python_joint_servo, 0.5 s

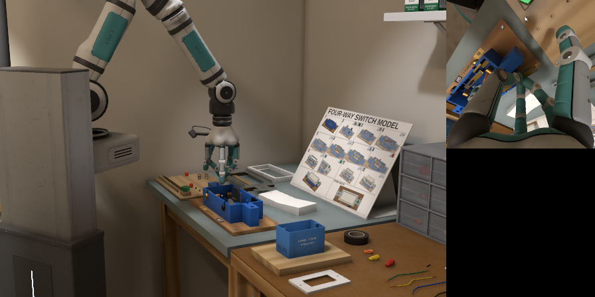R joints 38 19 127 0 33 3, 381 -252 87, 0 0 -100, 75 -66 0, 3, tips 0 -7 143, 89 -29 145, 6 9 145, -6 9 144, -90 -29 145. Torso joints 777. Base. Camera -1103 -1153 521, 84 51 -20, 52 -86 -1
arm.servo_j([0.668, 0.335, 2.225, 0.000, 0.583, 0.059])
arm.gripper.move(0.003)
arm.move_thumb(0.000, -0.007, 0.143)
arm.move_index(0.089, -0.029, 0.145)
arm.move_middle(0.006, 0.009, 0.145)
arm.move_ring(-0.006, 0.009, 0.144)
arm.move_little(-0.090, -0.029, 0.145)
torso.move(0.777)
base.move(0.000, 0.000, 0.000)

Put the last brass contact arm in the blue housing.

arm.servo_j([0.765, 0.339, 2.211, 0.007, 0.593, 0.960])
arm.gripper.move(0.004)
arm.move_thumb(0.000, 0.012, 0.128)
arm.move_index(0.089, -0.029, 0.146)
arm.move_middle(-0.005, -0.007, 0.131)
arm.move_ring(0.005, -0.007, 0.131)
arm.move_little(-0.089, -0.029, 0.145)
